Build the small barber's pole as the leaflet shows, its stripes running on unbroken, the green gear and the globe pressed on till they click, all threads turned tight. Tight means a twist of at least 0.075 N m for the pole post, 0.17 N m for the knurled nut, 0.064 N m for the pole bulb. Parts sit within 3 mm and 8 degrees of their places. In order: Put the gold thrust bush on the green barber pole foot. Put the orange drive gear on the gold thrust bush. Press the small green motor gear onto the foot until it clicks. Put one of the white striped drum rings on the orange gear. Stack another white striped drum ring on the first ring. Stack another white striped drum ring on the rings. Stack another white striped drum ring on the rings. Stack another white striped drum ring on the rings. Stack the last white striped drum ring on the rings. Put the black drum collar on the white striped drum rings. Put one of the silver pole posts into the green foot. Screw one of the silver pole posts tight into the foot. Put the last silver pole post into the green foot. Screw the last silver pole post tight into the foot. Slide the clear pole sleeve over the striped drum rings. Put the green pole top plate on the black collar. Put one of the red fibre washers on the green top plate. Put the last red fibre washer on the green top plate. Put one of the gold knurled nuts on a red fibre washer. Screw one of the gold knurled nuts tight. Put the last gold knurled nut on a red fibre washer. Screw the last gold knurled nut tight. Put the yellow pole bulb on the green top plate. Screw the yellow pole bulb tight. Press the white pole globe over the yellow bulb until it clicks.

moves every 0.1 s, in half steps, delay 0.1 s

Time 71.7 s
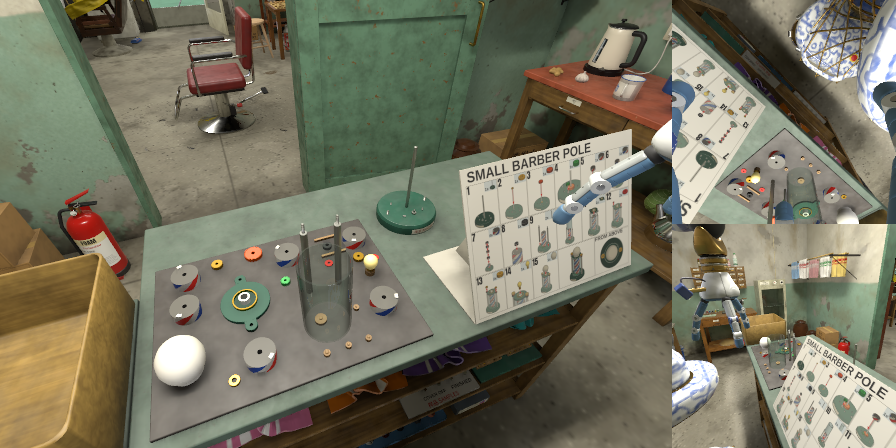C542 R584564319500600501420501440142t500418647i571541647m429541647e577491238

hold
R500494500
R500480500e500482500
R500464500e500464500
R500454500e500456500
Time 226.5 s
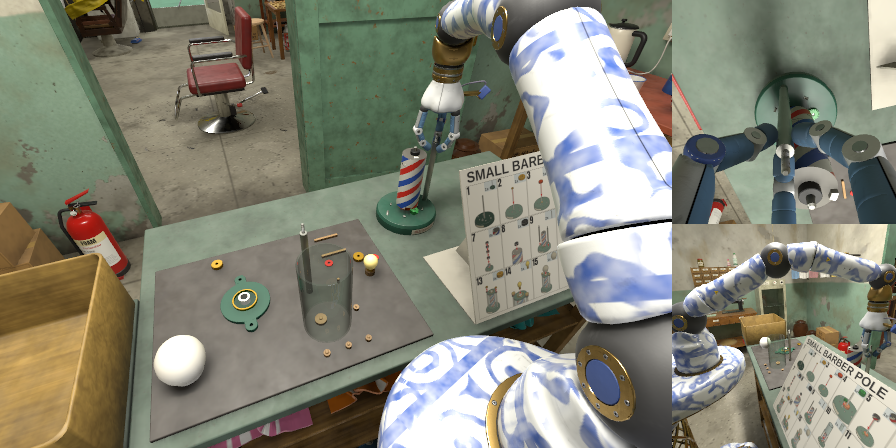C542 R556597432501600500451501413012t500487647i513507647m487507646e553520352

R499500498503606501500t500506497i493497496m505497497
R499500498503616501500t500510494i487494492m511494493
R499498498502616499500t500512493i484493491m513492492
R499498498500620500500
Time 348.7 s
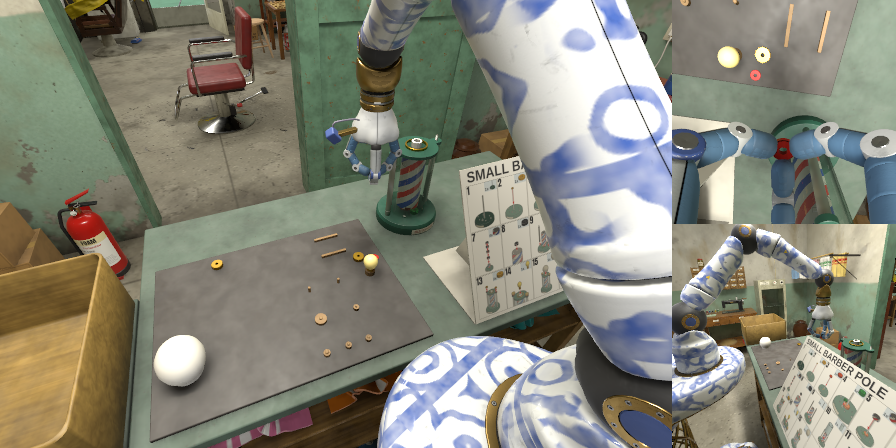C542 R520594402500600500501500600012t500485632i512507632m487507632e526499327

R581452568e533522541
R582452569e533528546
R584452568
R584452568500502500500
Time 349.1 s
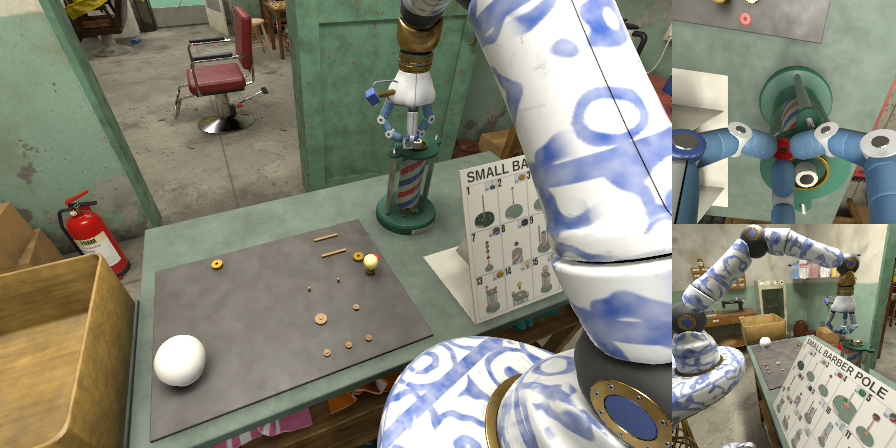C542 R538583417500600500501500600012t500485632i512507632m487507632e534504337

R581462568
R577488563502502499500
R564516552
R537538530
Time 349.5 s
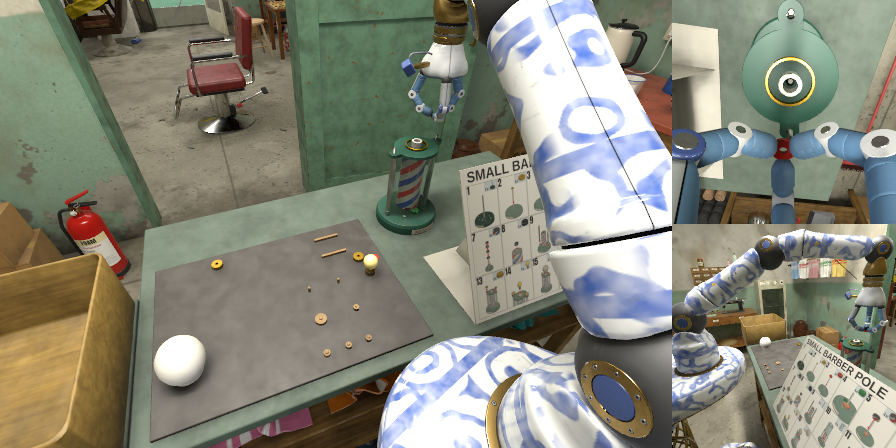C542 R555580430500600499503501600012t500485632i512507632m487507632e546517349

R514544513
R502528504502502499500
R500512500
hold
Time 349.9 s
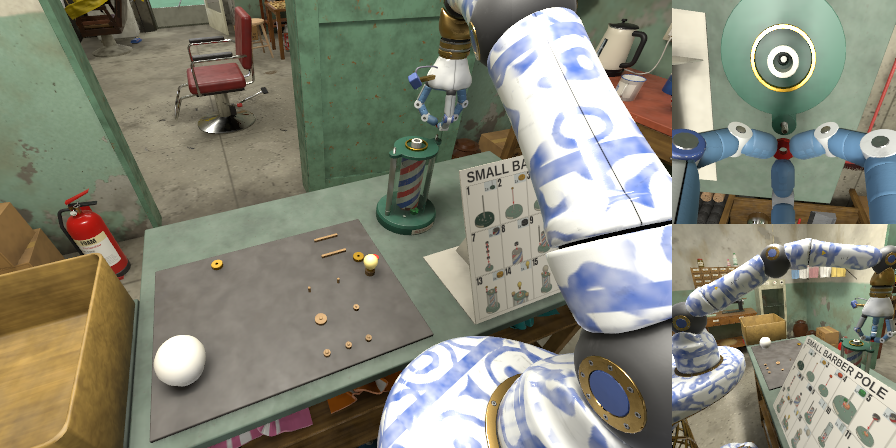C542 R556586432500600500504500600012t500485632i512507632m487507632e547519351

hold
hold
R500502500
R498506501
R498510501
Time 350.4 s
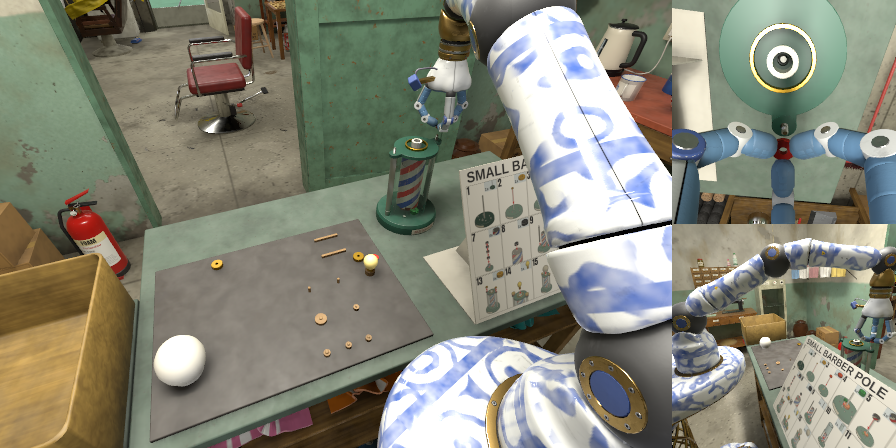C542 R556587432500600500504500600012t500485632i512507632m487507632e546519351

R498510501
R500510500
R500510500
R500510500
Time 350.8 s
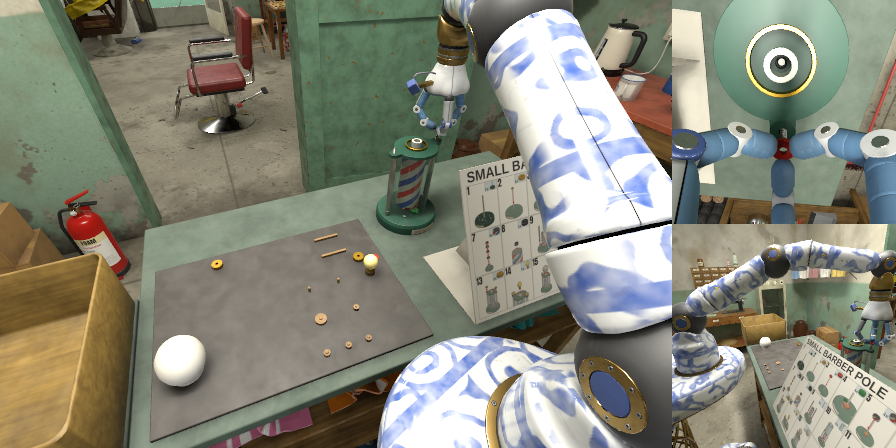C542 R556589432500600500504500600012t500485632i512507632m487507632e546520351

R500510500
R500508500
R500506500
R500506500
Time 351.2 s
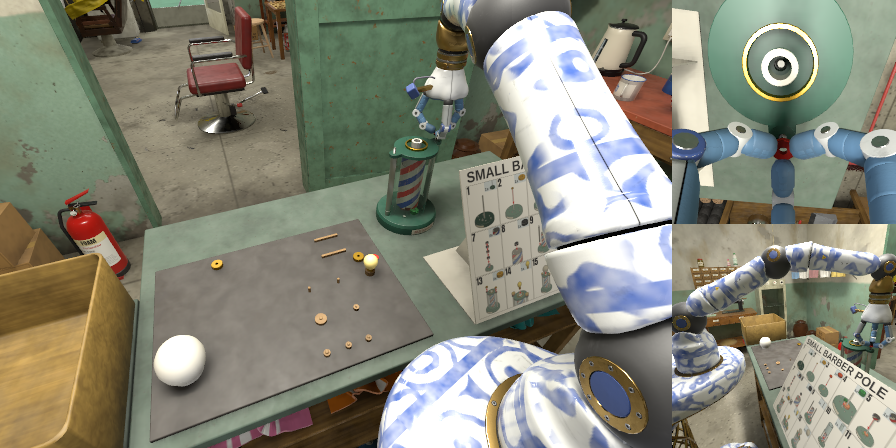C542 R556591432500600500504500600012t500485632i512507632m487507632e546521352

R500508500
R500510500
R500508500
R500508500
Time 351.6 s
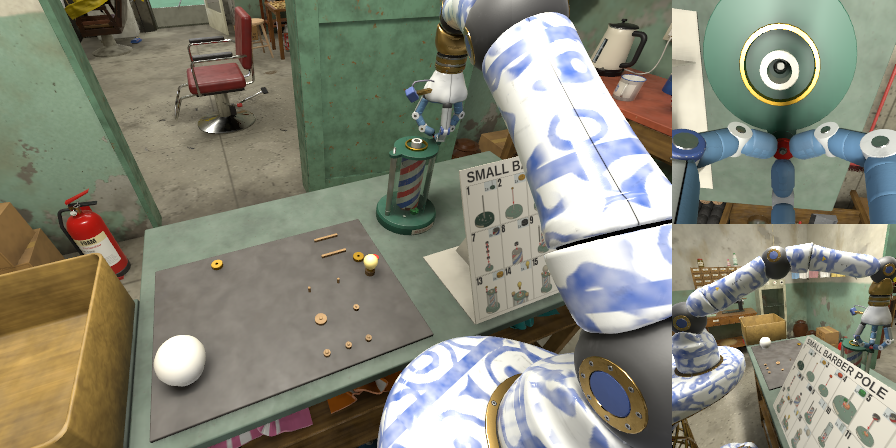C542 R556593432500600500504500600012t500485632i512507632m487507632e546521352

R500510500
hold
R500502500
hold
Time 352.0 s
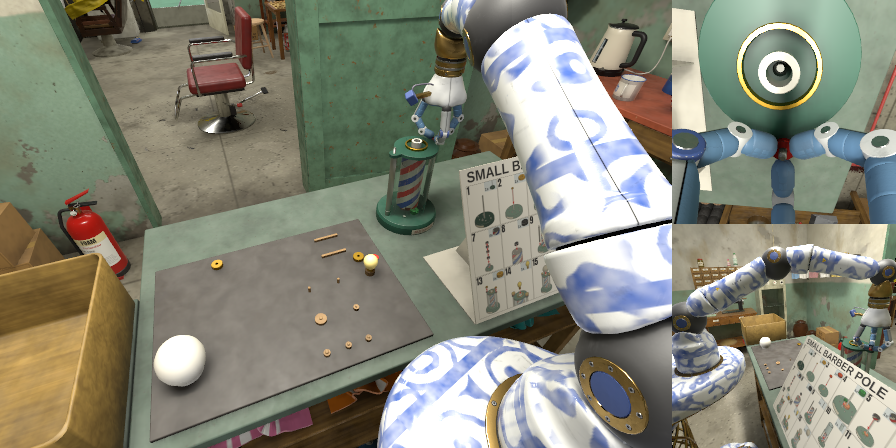C542 R556594432500600500504500600012t500485632i512507632m487507632e546521352

hold
Rt500503498i496497497m504498498
R500498500t500501500i499499500m501500500
Rt500499500i501500500m499500500
Rt500498500i502501500m498501500
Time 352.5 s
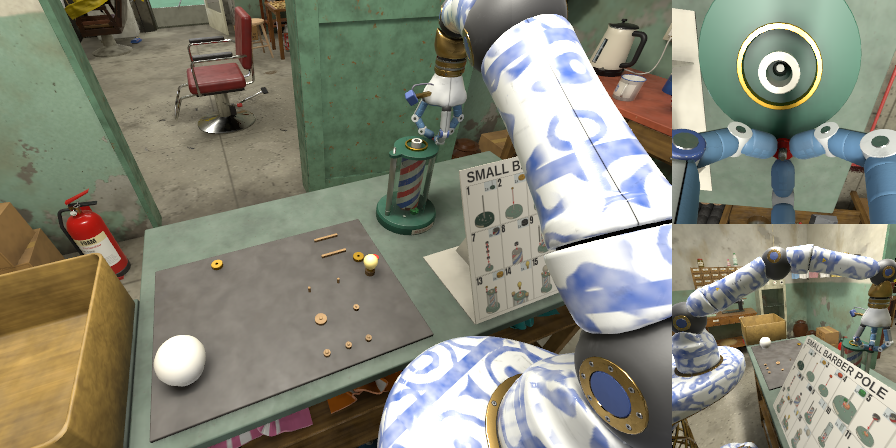C542 R556594432500600500504500600013t500485633i512507633m487507632e546521352

Rt500497500m497501500
R500498500t500494500i506504500m495504500
R500486500t500494500i506504500
R500468500500494500500t500496500
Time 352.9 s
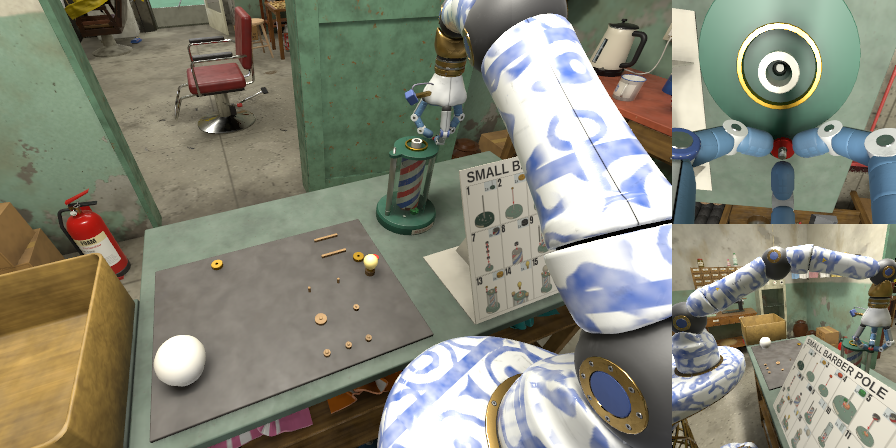C542 R556593432500600500504500600023t500480633i517509632m483510632e546521352

R500438500499472498500
R499416498500446496500
R493420490502428495500
R483438482503420494500
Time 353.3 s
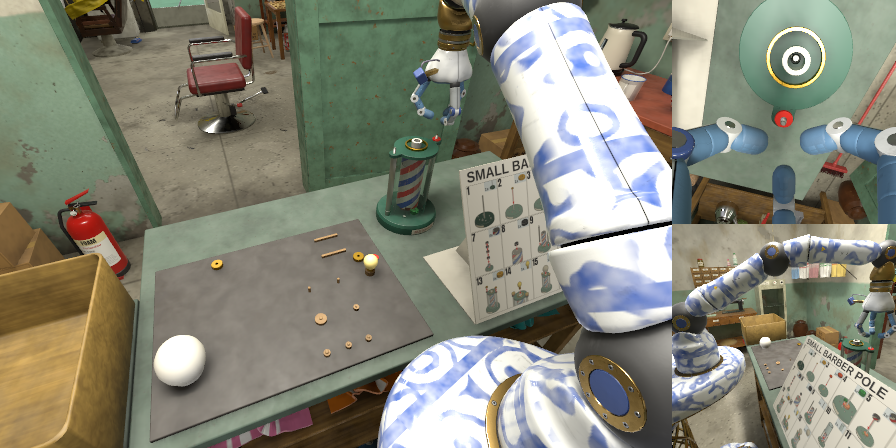C542 R555578431503600502469499595027t500478633i519511632m481511632e547516349

R471470470503418494500
R460500460503418494500e469438446
R452524448504418495500
R448538441505416497500
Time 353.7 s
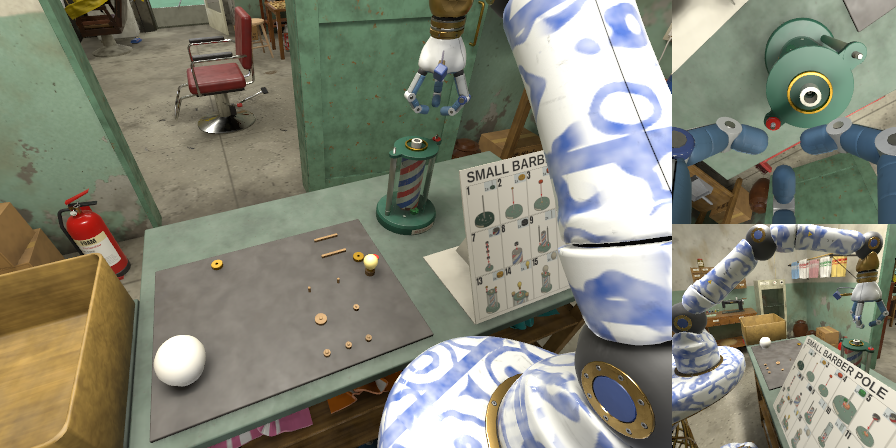C542 R547577423504600508420499560027t500478633i519511632m481511632e542502338

R445546439505416497500
R443552440506418499500
R442556438506418499500
R444556437507418501500
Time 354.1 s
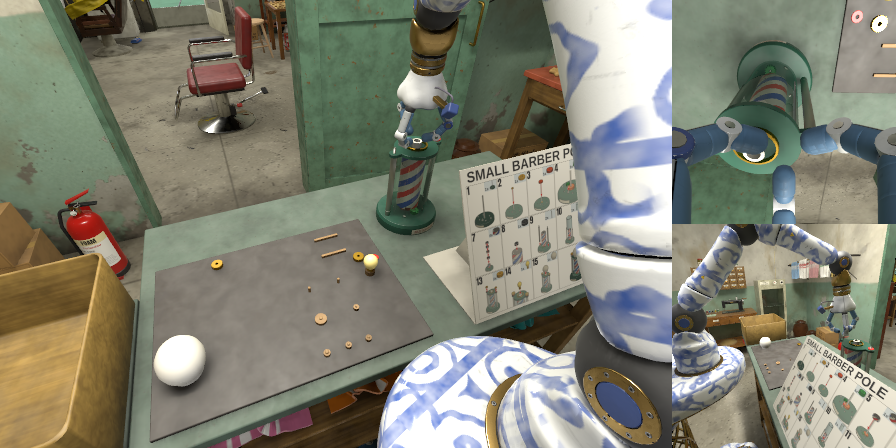C542 R535588410499599515400499501027t500478633i519511632m481511632e542493327

R445564439506418503500
R448572441505422504500
R451582447504428503500
R457588453504438503500
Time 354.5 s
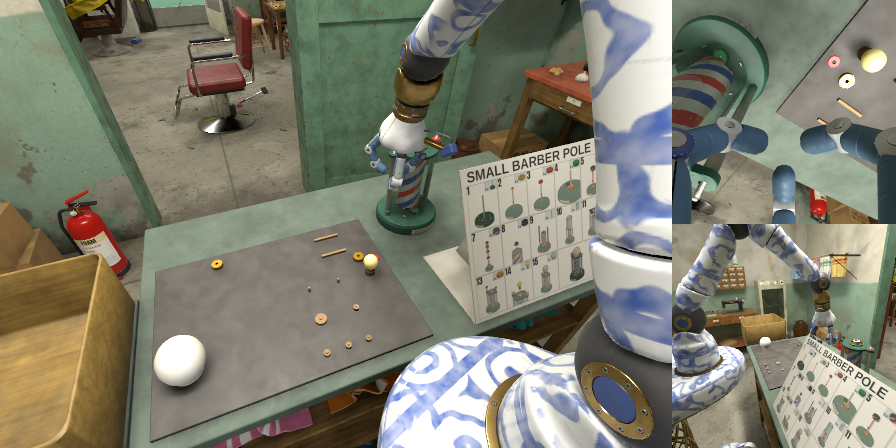C542 R524603398488598516416499445027t500478633i519511632m481511632e545491326

R466594462502448504500
R476596472502460504500
R482598480502472504500
R488594486501482502500e500552552
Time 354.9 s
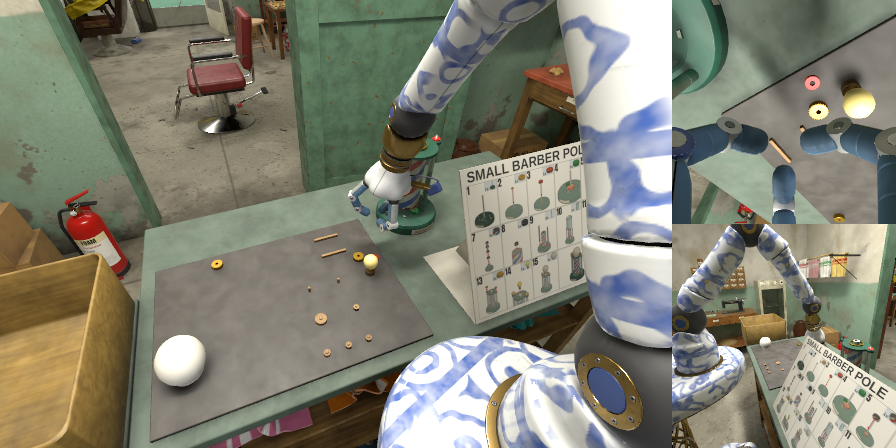C542 R517624391482598512437498422027t500478633i519511632m481511632e548499336

R494580492501490502500e497548545
R498560496
R501532497500500500500
R502512499
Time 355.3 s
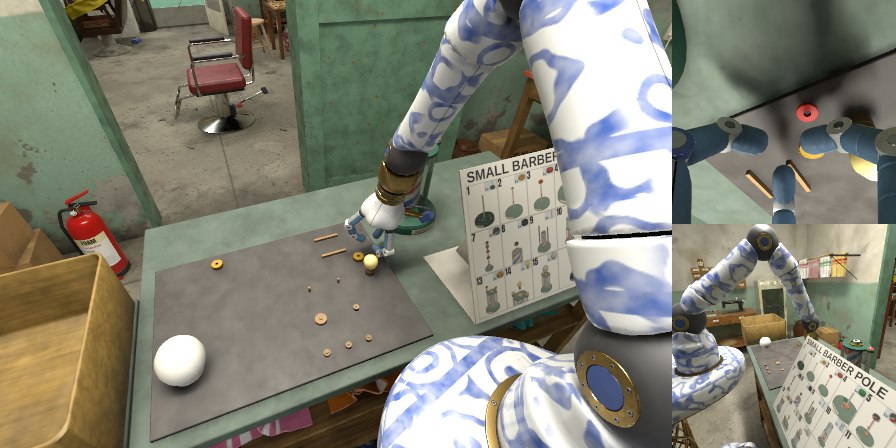C542 R516638390481597512441498419027t500478633i519511632m481511632e547507343

R500504500
hold
hold
hold
R500502500
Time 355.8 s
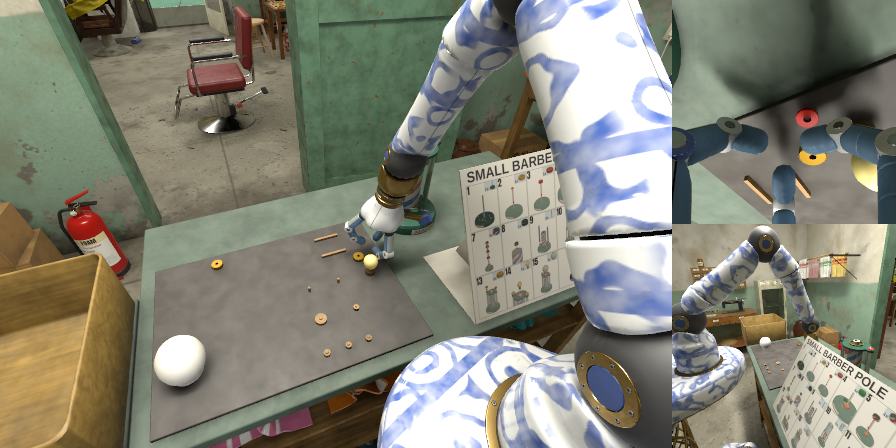C542 R516638390481597512441498419027t500478633i519511632m481511632e547508344

R500506500
R499508503
R499510503
R499510503
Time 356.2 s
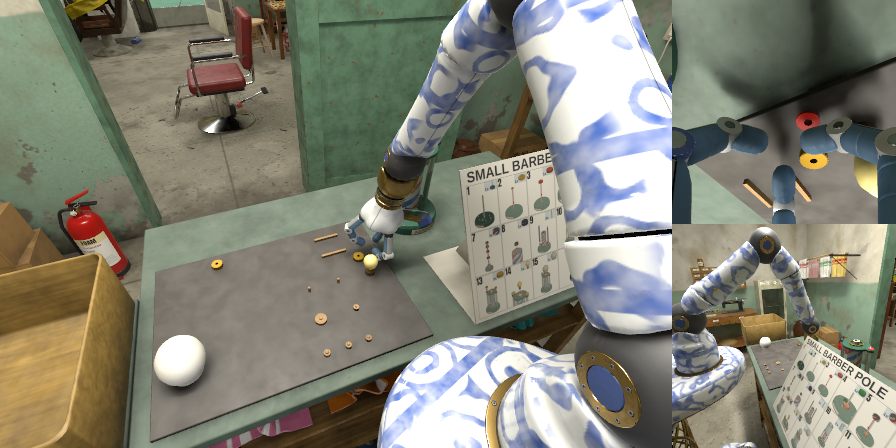C542 R516640390481597511441498419027t500478633i519511632m481511632e547509345

R499510503
R500510500
R500510500
R500510500
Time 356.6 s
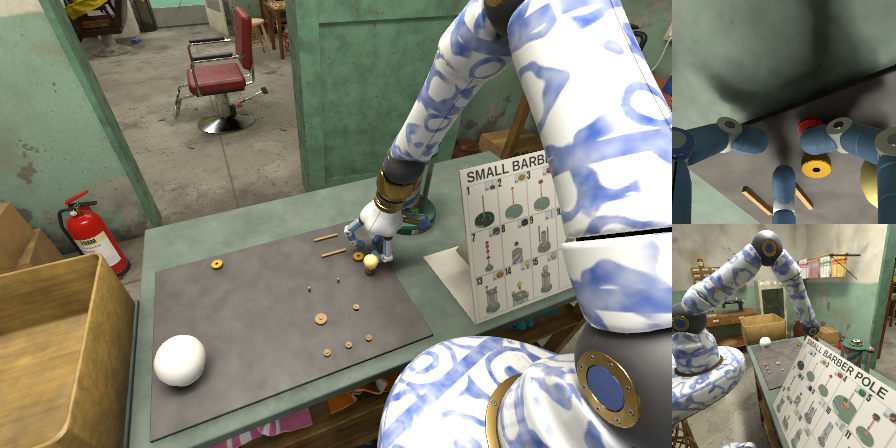C542 R516642390481597512441498419027t500478633i519511632m481511632e546511346

R500510500
R502508499
R500498500
Ri502501503
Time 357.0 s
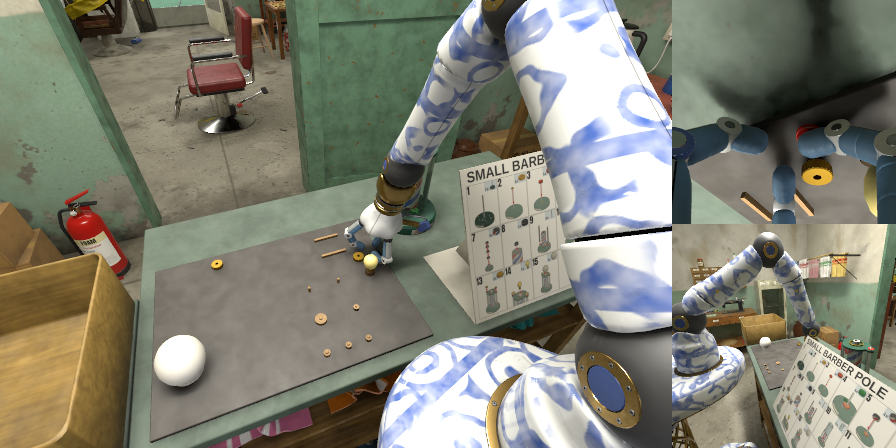C542 R516643391481597512441498419027t500478633i518511631m481511632e546512346

hold
Ri501500501
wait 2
R499502503
R497504506500498500500
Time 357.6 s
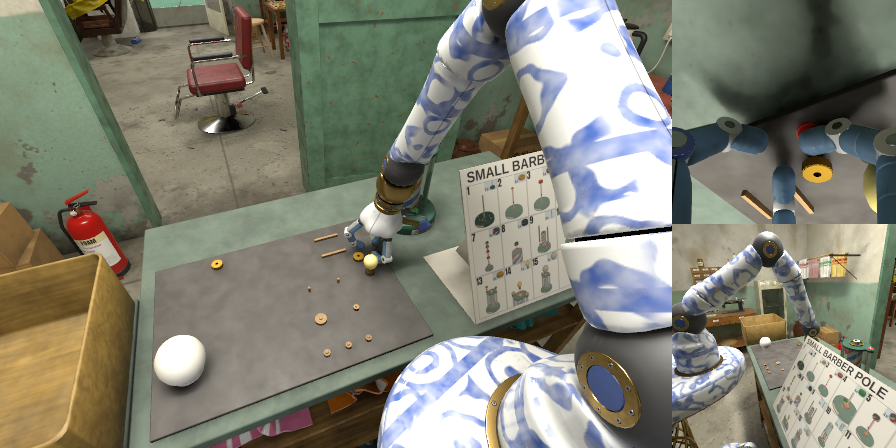C542 R516643391481597512441498419027t500478633i518511632m481511632e546512346

R491504516i502501501
R485502526
R481502533i503501502
R479502534
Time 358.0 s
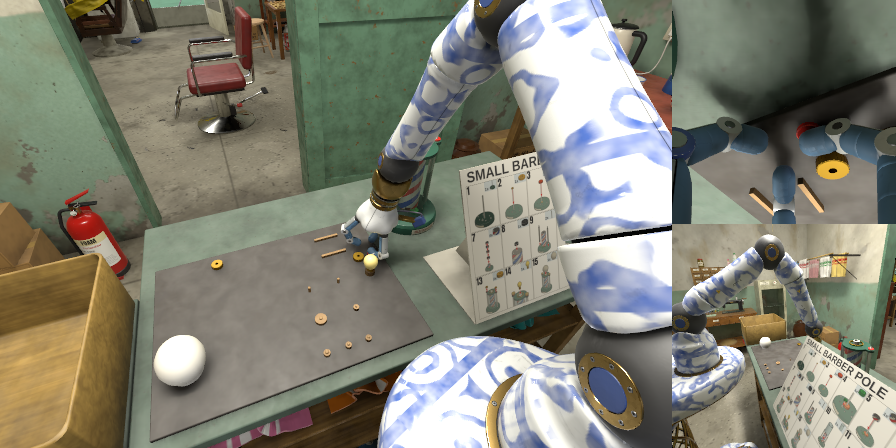C542 R513643395481598511442498419027t500478633i519511631m481511632e544514348

R480502531i502501503
R482502530i502501503
R485502526
R488504520
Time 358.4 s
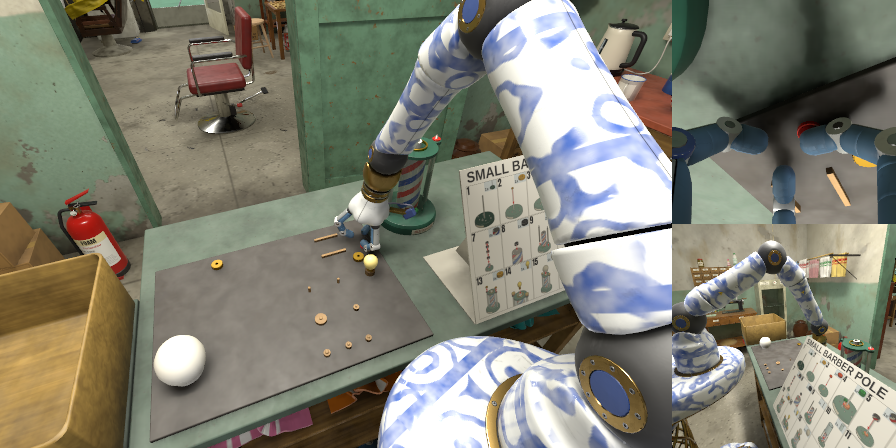C542 R510643401481598511442498419027t500478633i519511632m481511632e542517349

hold
Ri503502503
hold
Ri504502503
R500500500t500499500i505502504m499500500
R503484494498496496500
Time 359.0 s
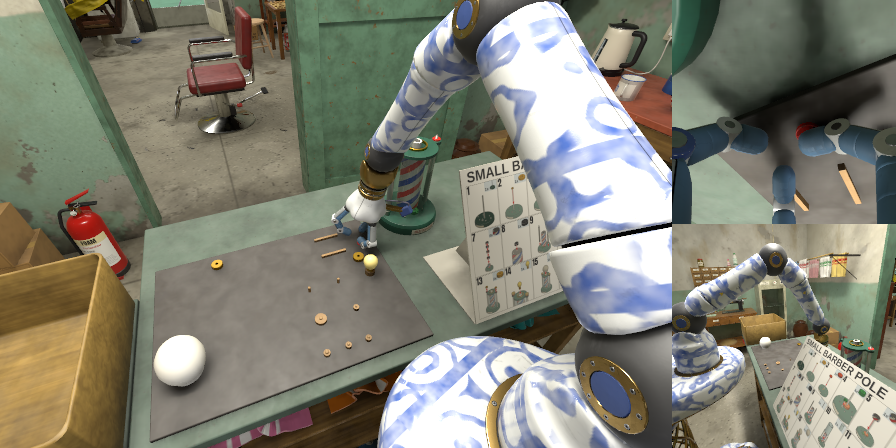C542 R509643402481598511442498419027t500478633i518510632m481511632e541518349

R506470486494490489500i505502503
R508476477489482479500i501501500
R508494473485476472500i498499498
R505508484488482477500
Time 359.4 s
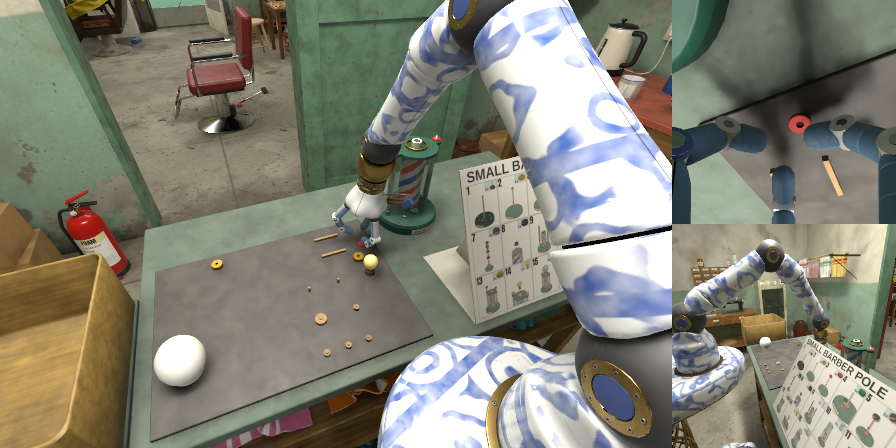C542 R511639398491599504450499414031t500477633i522512635m480511632e535515346

R502518495495490487500i498499498
R502514499
hold
R500500500
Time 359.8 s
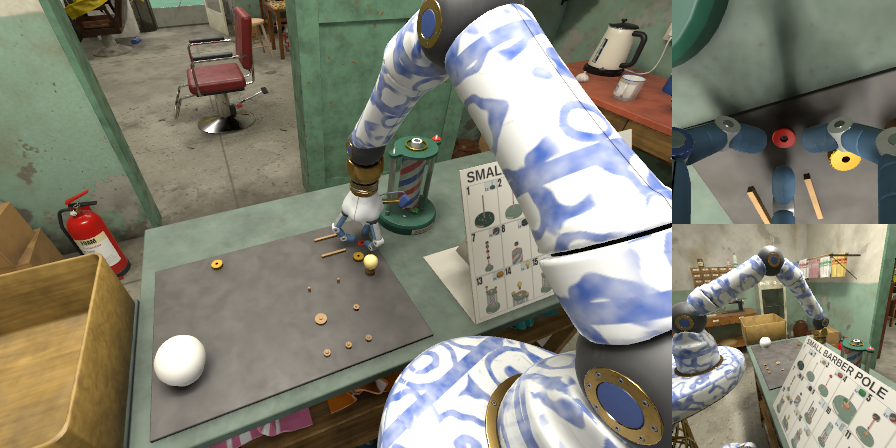C542 R511641397499600500456500410029t500477633i520511633m480511632e532518346

hold
hold
R502504499
R502508499
R502510499
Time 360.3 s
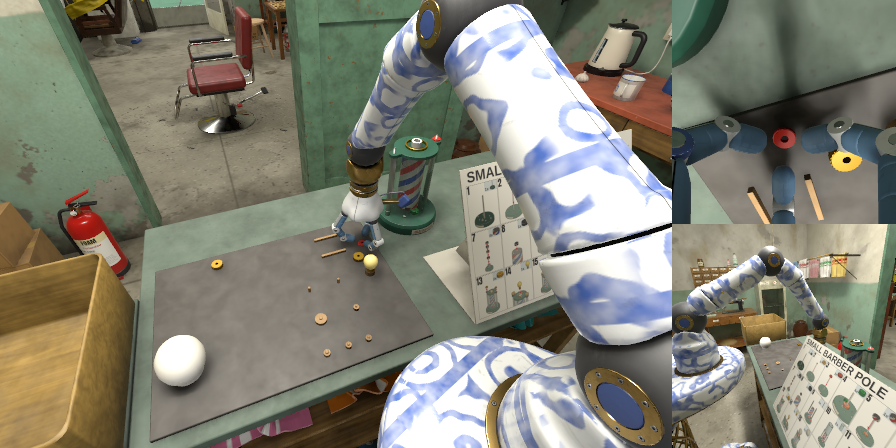C542 R512642397499600500456500410029t500477633i520511633m480511632e532518347

R500510500
R500510500
R500510500
R500510500
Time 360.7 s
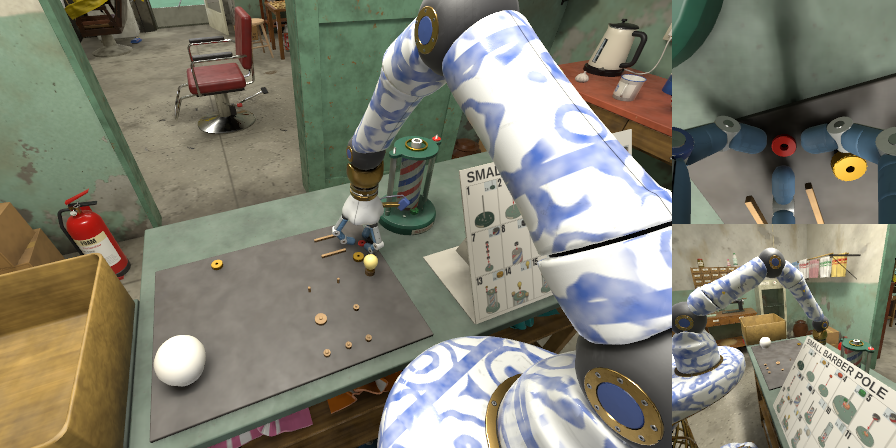C542 R512645397499600500456500410029t500477633i520511633m480511632e531520348

R500500500
Rm500501501
hold
hold
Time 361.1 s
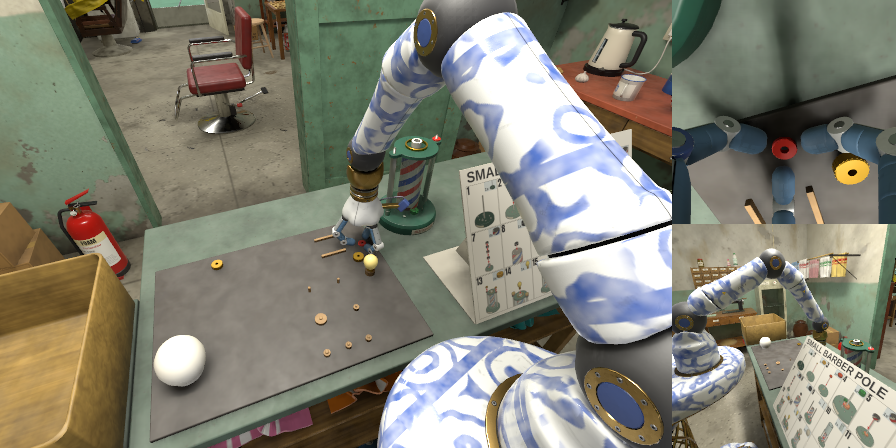C542 R512645397499600500456500410029t500477632i520511632m481511632e531520348

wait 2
Rt500501500i499500500m501500500
Rt500507500i494497500m504498500
Rt500510500i491495500
Rt500504500i496497500m504497500
Rt500503500i496497500m504497500
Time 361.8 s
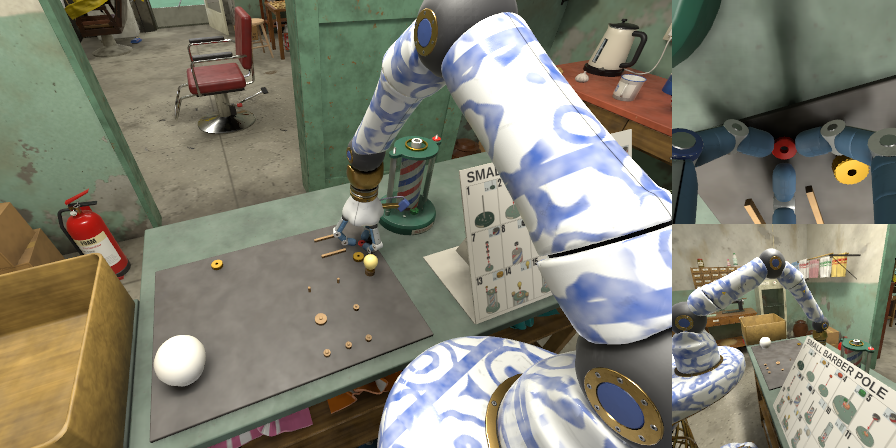C542 R512645397499600500456500410016t500485632i513508633m484509632e531520348

Rt500502500i500499500m504497500
Rt500499500i499500500m501500500
Rt500501499i496498498m502499498
Rt500501498i495497497m503498497
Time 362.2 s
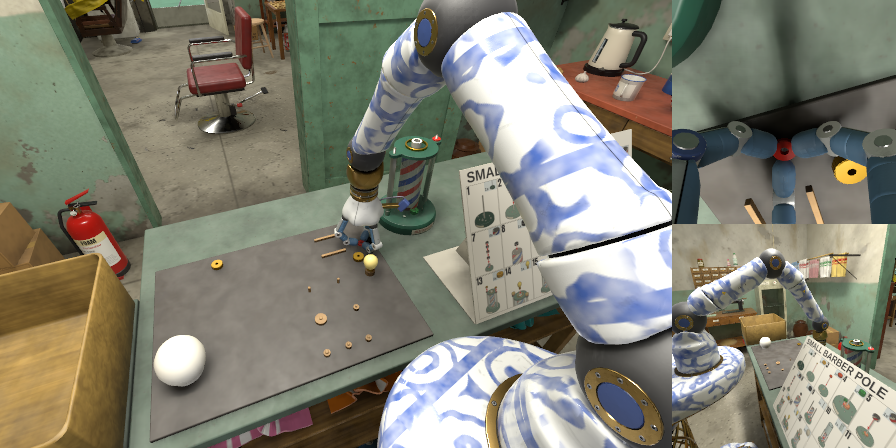C542 R512645397499600500456500410014t500485632i513507633m486508632e531520348

Rt500503498i495497497m504498497
hold
Rm504498498
Rt500504498i495497497m505497498
Rm505497497
Rt500505497i494496496m506496496
R500500500
